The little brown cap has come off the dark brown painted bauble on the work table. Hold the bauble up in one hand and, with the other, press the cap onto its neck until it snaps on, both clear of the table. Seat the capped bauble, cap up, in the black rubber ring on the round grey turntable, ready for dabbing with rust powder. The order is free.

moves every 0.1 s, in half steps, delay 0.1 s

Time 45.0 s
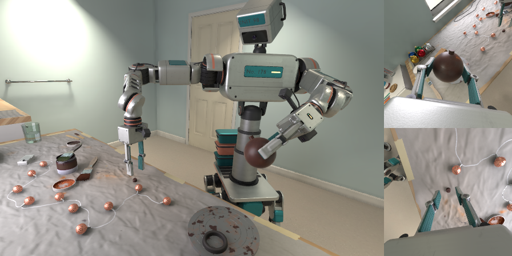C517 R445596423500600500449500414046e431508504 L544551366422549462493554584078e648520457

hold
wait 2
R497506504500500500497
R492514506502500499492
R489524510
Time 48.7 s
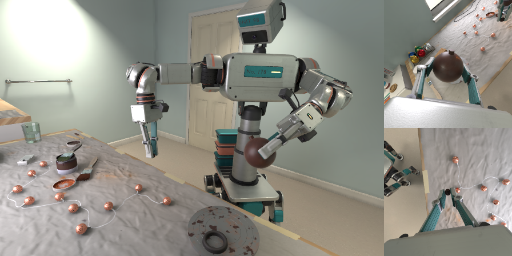C517 R469570411512599493459499409017e434508493 L544551366422549462493554584078e648520457

R596428446491488486500e529492438
R596426446491488486500e529488440
R598428445491488486500
R596428446492490488500
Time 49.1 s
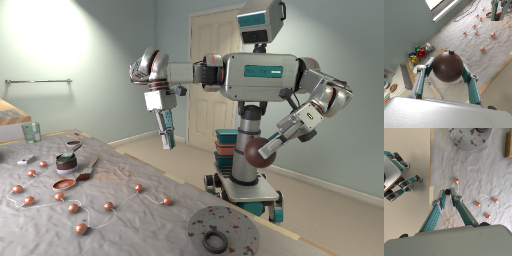C517 R486558401520597490465497406017e439506483 L544551366422549462493554584078e648520457

R597426444492490488500
R596426446491490486500
R598426445491488486500
R596426446490488487500
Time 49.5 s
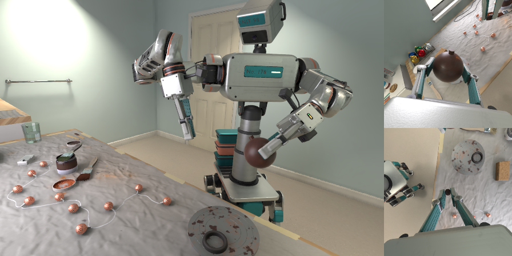C517 R501546393527595487470496405017e445505473 L544551366422549462493554584078e648520457

R596428446490488487500
R595430449490488487500
R590440451492490488500
R583454455493492490500
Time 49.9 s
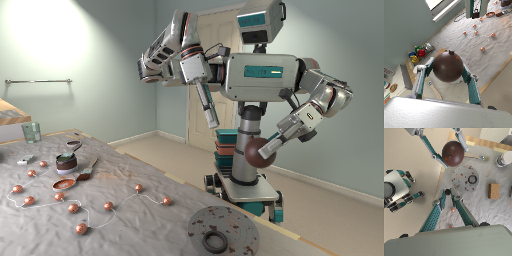C517 R519532382536592484478492403017e458500460 L544551366422549462493554584078e648520457

R571474463494494492500
R557492471495496494500
R539508480
R526520486498498496500
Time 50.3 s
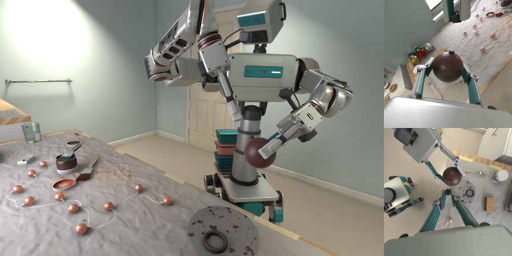C517 R531528376540590483481490402017e464499455 L544551365422549462493554584078e648520457

R516520492
R509516496
hold
R502506499
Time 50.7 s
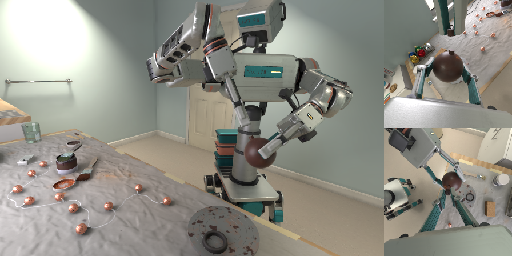C517 R534531374542589483482490402017e466501453 L544551365422549462493554584078e648520457

hold
hold
hold
R505512496
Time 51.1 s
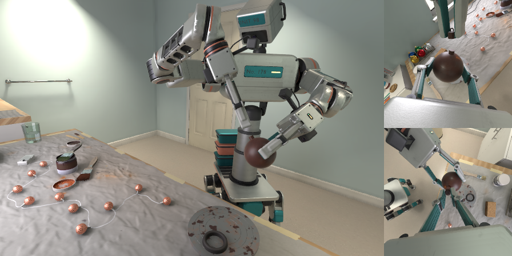C517 R534531374542589483482490402017e466502453 L544551365422549462493554584078e648520457

R508522489
R513528485
R511524486
R509518491
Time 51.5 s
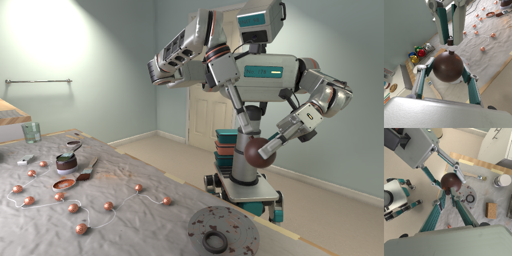C517 R536535372542589483482490402017e467503452 L544551365422549462493554584078e648520457

R506514495
R504510498
R504508503
R501506506
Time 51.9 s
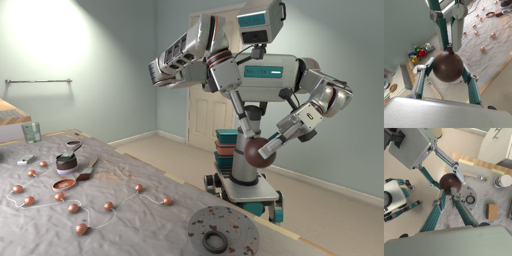C517 R537537372542589483482490402017e468504452 L544551365422549462493554584078e648520457

R500506509497502499500
R499506507485506496500
R500508504472512491500
R502508504463514486500
